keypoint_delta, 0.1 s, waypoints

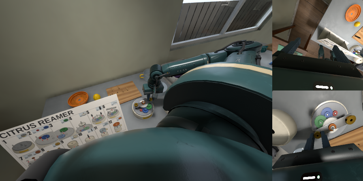R 96 477 357, -1 100 -1, -99 -1 -16, 24. L -552 129 65, 0 100 0, 74 0 67, 110. Base. Head -42 48. Camera 1381, 0 74 67, 100 0 0

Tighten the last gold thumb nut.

R500500500472500478529501519 L500501500 B500500500 E503498
